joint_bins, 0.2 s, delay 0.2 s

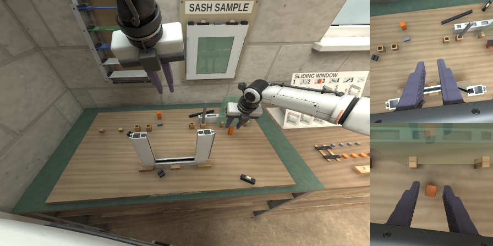R joints 88 24 -104 70 81 -63 45, 632 -144 87, 30 2 -96, 10 -100 0, 43. L joints 130 36 -104 111 -81 81 -93, 480 131 362, 44 0 -90, 22 -97 11, 23. Torso joints 357. Base. Head 10 46. Camera 150 14 568, 69 12 -72, 18 -98 0

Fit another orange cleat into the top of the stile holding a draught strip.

127 128 128 128 127 129 128 85 128 128 128 128 128 128 128 45 128 128 128 128 128 128
